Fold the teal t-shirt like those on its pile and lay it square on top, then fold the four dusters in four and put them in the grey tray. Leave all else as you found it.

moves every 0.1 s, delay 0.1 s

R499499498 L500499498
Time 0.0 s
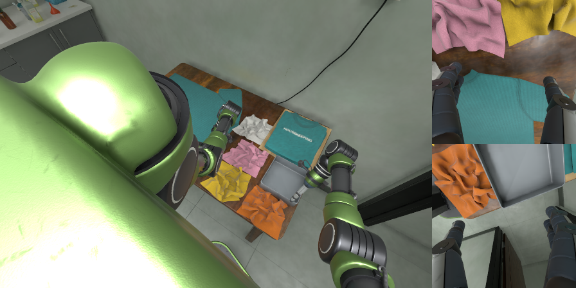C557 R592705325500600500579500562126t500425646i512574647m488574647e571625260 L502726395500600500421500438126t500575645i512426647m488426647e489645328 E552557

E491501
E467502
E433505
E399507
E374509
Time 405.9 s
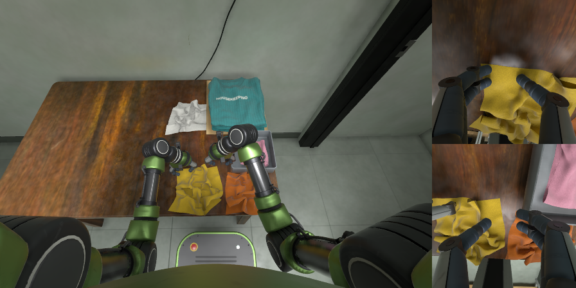C560 R509685336500599510598498519040t500471645i512528646m488528647e556651255 L468707334499600500599501514039t500528645i512473647m488473647e450652245 E500560

L504501500i500505500
L504501500t500495500i500505500m500506500
L504501500t500496500i500505500m500506500
L504501500t500496500i500505500m500506500
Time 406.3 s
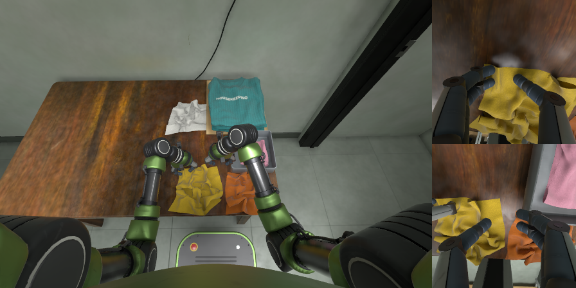C560 R509685335500599510598498519040t500471645i512528646m488528647e556651255 L469707334499600500599501514027t500523645i512478647m488479647e450652246 E500560

L504501499t500496501i500505500m500506500
L505501499t500496501i500505500m500506500
L505501499t500496501i500505500m500506500
L505501499t500495500i500505500m500506500
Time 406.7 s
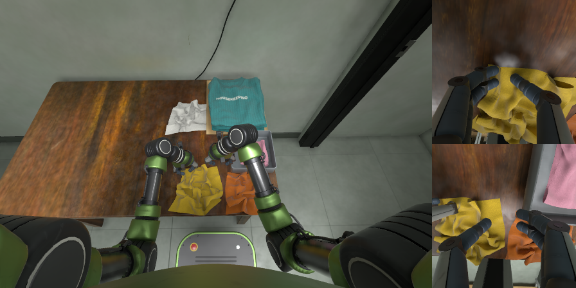C560 R509685336500599510598498519040t500471645i512528646m488528647e556651255 L471707335498600500599502514016t500518645i512484647m488486647e450652246 E500560

L504501500t500495500i500505500m500506500
L504501500t500495500i500505500m500506500
L504501500t500495500i500506500m500506500
L504501500t500495500i500506500m500506500
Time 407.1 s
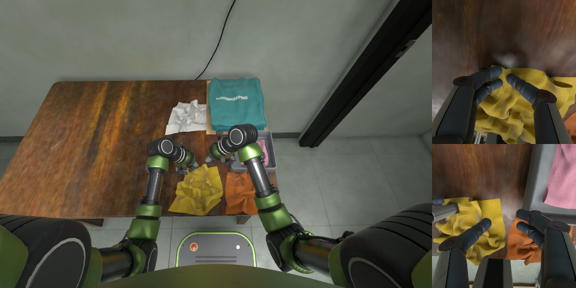C560 R509685335500599510598498519040t500471645i512528646m488528647e556651255 L472707335498600500599502514003t500511645i512490647m488493647e450652246 E500560

L503501499t500495500i500506499m500506499
Lt500495500i500506499m500506499
Lt500499500i500506499m500502499
L501502499i500506499
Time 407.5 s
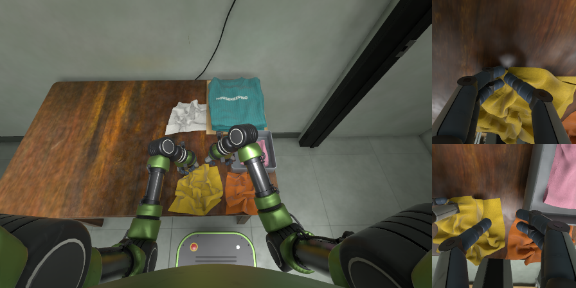C560 R509685336500599510598498519040t500471645i512528646m488528647e556651255 L473707335498600500599502514000t500509646i512494648m488494648e450652246 E500560

Lt500496498i500503498m500504498
Lt500492497i500506497m500508497
Lt500488495i500509496m500510496
Lt500487494i500510495m500511495
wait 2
Lt500489495i500509496
L500501499
R497500499 L499498499
R493501499499500500500 L497495499
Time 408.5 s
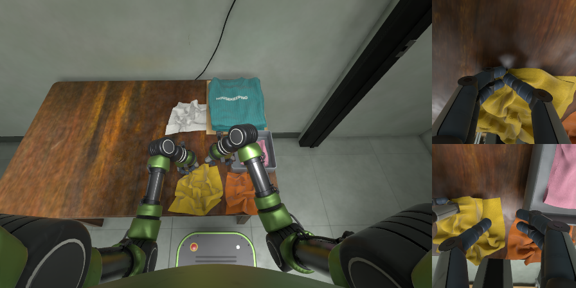C560 R509685336500599510598498519040t500471645i512528646m488528647e556651255 L473707335498600500599502514000t500507645i512494647m488495647e450652246 E500560

R488503499 L495493500
R485505499498500499500 L492491500
R484507499498500499500 L490491500
R484508500497500499500 L488493500
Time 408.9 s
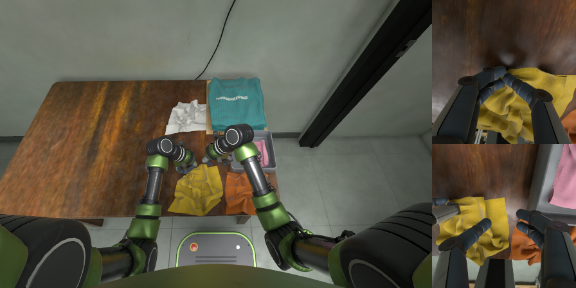C560 R505686335501600509598498519040t500471645i512528646m488528647e555651256 L471705335498600500599502514000t500507645i512495646m488495647e450652246 E500560

R485509500 L487495501501501500500
R486510500497500500500 L486496501
R488511499 L485497501501502499500
R490511499497500500500 L484497501501502499500
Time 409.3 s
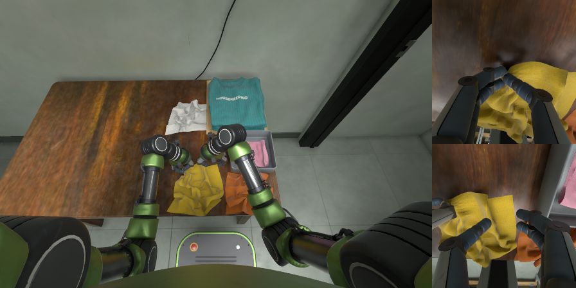C560 R501690335501600506598498519040t500471645i512528646m488528647e554651259 L467703335498600501599501513000t500507645i512495646m488495647e450652246 E500560

R492512499 L482498501501502499500
R493512500497500500500 L482498501501502499500
R495514499 L481498502502503498500
R496514499498500500500 L482498501
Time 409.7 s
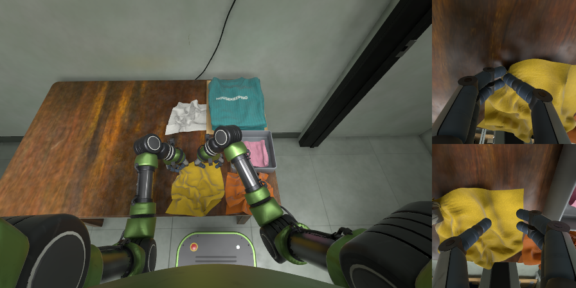C560 R498693335502600503598498519040t500471645i512528646m488528647e552650260 L462703336500600502599500511000t500507645i512495646m488495647e450652247 E500560

R498512499498500500500 L484499501502502499500
R499509499 L488499500501502499500
R500505500 L493500500
hold
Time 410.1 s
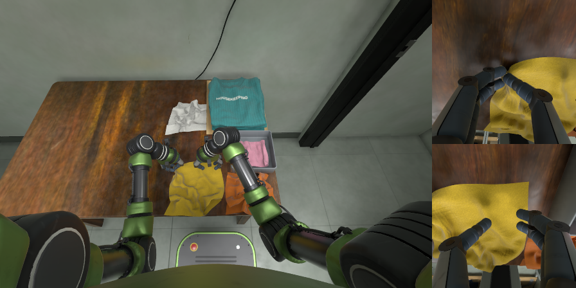C560 R497697335502600501598498519040t500471645i512528646m488528647e552650261 L457702336502600503600498508000t500507645i512495646m488495647e449652247 E500560

hold
R500500499
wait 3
R501500503
R501500508
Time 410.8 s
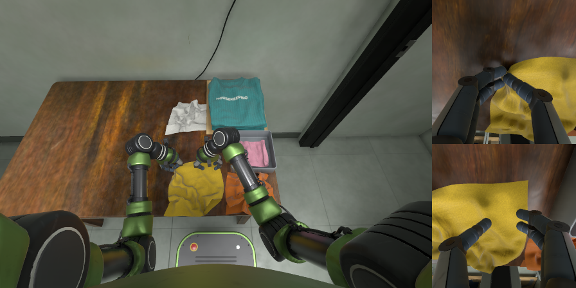C560 R497698335502600500598498519040t500471645i512528646m488528647e552650261 L456703337502600503600498508000t500507645i512495646m488495647e449652248 E500560

R502501515
R502503519
R502506520
R502507518
